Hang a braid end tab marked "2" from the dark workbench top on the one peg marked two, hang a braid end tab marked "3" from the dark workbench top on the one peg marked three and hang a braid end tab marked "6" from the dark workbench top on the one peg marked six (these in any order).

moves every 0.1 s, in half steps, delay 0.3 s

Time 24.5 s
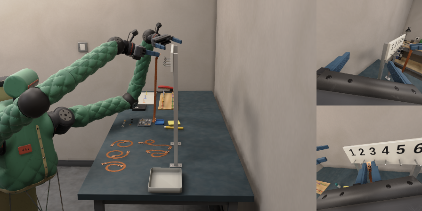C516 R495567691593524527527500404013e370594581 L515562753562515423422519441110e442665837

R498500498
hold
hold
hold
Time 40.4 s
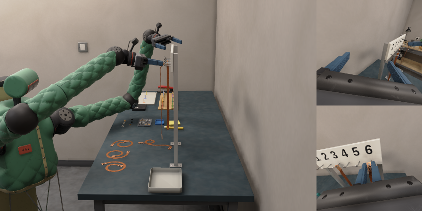C516 R499572657597519514514500401013e364605563 L516562753562515423422519441110e442665837

R502502500502500486500
R498500500502500486500e512522500
R498500500502500488500
R498498500500500488500
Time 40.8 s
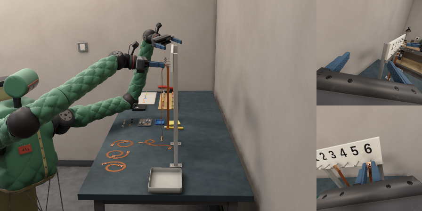C516 R501574657598513514514500401013e366608562 L516562753562515423422519441110e442665837

R500498500502500488500
R500500500502500486500
R500500498502500484500
R498500500502500484500
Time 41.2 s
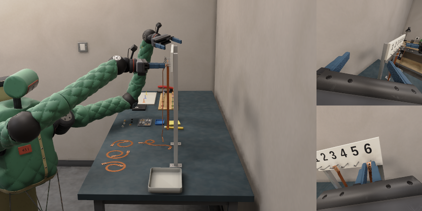C516 R501574657599503514514500401013e366612561 L515562753562515423422519441110e442665837

R498500500502498486500
R498498502502498486500
R500498500502500486500
R500498500502500486500
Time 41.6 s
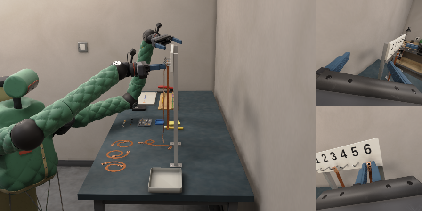C516 R502575657599492513513500401013e369619560 L516562753562515423422519441110e442665837

R502500500502500486500e520536506
R504498500502500488500
R502498500500500492500
hold
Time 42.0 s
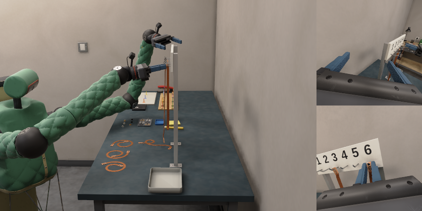C516 R503575657597482514514500401013e372627559 L516562753562515423422519441110e442665837

hold
hold
hold
hold
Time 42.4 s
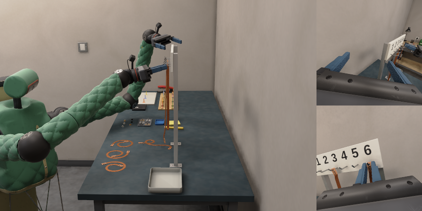C516 R504575657596477513514500401013e374631559 L515562753562515423422519441110e442665837

hold
hold
hold
hold
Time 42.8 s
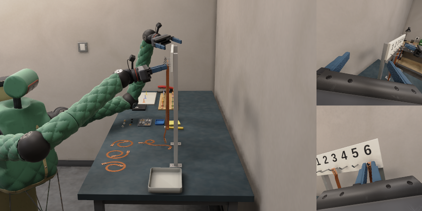C516 R504575657596477513514500401013e374631559 L515562753562515423422519441110e442665837

R496498500500500500511
hold
hold
R496496500
